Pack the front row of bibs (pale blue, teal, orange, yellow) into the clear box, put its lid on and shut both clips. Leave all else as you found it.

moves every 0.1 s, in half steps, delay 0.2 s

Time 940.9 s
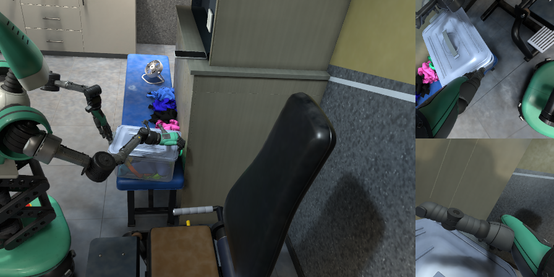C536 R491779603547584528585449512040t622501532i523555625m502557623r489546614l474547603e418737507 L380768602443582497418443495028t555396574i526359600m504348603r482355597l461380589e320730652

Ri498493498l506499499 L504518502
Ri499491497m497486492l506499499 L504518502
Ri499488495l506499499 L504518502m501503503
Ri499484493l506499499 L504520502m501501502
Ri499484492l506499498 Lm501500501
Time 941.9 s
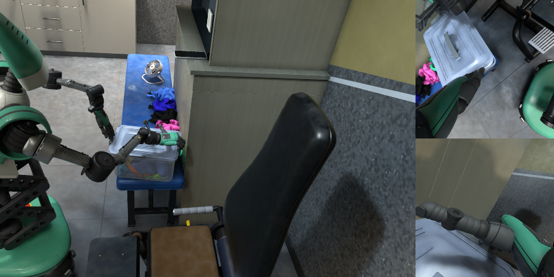C536 R490778603547584529585449512030t622501532i520543619m504550619r489546615l474546602e418737507 L383767602443582497418443495025t555396574i526359600m504353609r482355597l461379588e323727652

R506516502i503508504m500492498l506499499 L496506502m501495495
R508512502i503515506m500496501l506499498 L496498502m501494494
R510508500i502516506m500502504l506499498 L496492502
R508502496i499503501m500510508l506499498 L496484500m500496496e508486502
R508492494i498495498m500514510l506498499 L494476500m500499499e504474508
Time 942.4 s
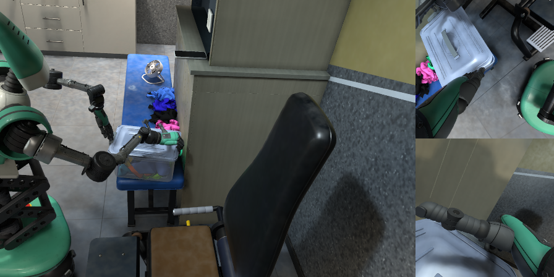C536 R491778604545585528586450513031t622501532i523556625m504538612r489546614l474547602e418737507 L381766603439579496421439496029t555396574i526358600m505347602r482355597l461379588e323727652

R505472486500500504500i498492497m498515509l506498499 L482462501m500501501e495458518
R503450476500500506500m497511505l506498499 L464452502l500501501e481446525
R498436462498500506500m499500500l506499499 L444450501l499498497e465456526
R494434454498500506500m501495497l506499498 L432458501e455474522
R492438448498500506500m502493497l506499498 L434468501e453478520
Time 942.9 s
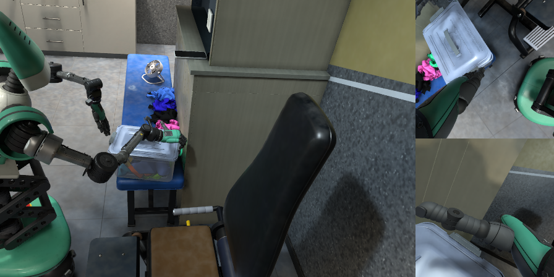C536 R492769599543586528587453513037t622501532i521550623m503555624r489546614l474547603e421733501 L375756603438578496422438496029t555396574i526358599m505346602r482355597l461380589e320717657

R492442448498500508500m501496498l506499498 L444474503e459468520
R492450456l506499499 L466484502e475474513
R492464466500500504500l506499499 Le490490504
R497480482l506498499
R500494494l506498499
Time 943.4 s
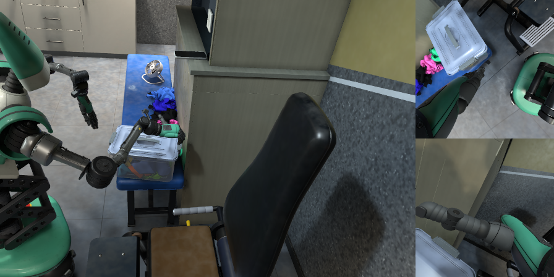C536 R489755587538588527589457513033t622501532i521550623m504548620r489546614l474547602e423727488 L363750603438578496422438496029t555396574i526358599m505346602r482355597l460379588e312711661

Rl506498499
Rl506499498
Rl506499498
Rl506499498
Rl506499499
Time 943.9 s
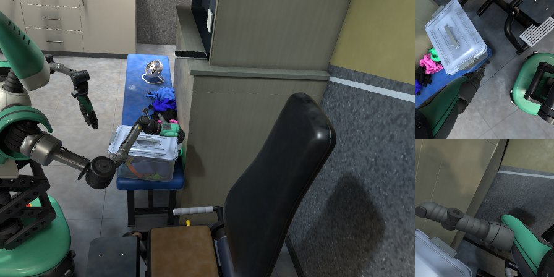C536 R489754586538588527590457513033t622501532i521550623m504548620r489546614l474547602e423726488 L363750603438578496422437496029t555396574i526358599m505346602r482355597l460379588e312711661

Rl506499499
Rl506499499 Li501498497l500501501
Rl506498498 Ll500498497
Rl506498498
Rl506498498
